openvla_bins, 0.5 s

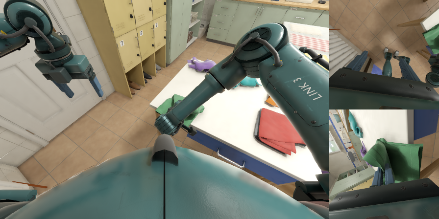R 100 -2 577, 46 -25 85, -27 87 41, 7. L -267 -55 403, 0 62 79, 100 -3 2, 90. Base. Head 0 52. Camera 1334, 0 -62 -78

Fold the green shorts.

123 146 140 172 149 112 0 128 128 128 128 128 128 208 128 128 128 128 128
